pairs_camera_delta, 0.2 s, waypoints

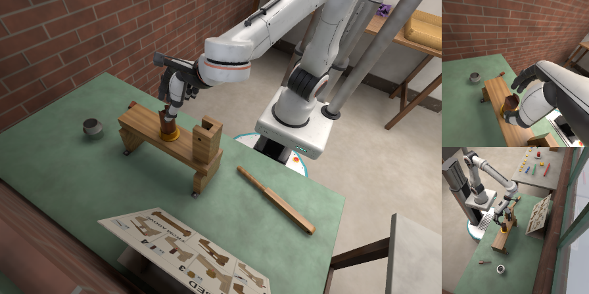R -156 -121 634, -47 59 65, -22 -80 56, 63, tips 21 24 177, 34 109 178, 9 109 178, -14 57 94, -31 55 84. Base. Camera 757, 11 -59 -80

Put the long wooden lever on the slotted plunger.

position x=+13 y=+24 z=-33 rotation rx=+2.7 ry=-6.5 rz=-8.0 index index_x=+0 index_y=+0 index_z=+0 middle middle_x=+0 middle_y=+0 middle_z=+1 ring ring_x=+0 ring_y=+0 ring_z=-1 little little_x=+0 little_y=+0 little_z=+0 | base forward=+0 left=+0 turn_left=+0.0
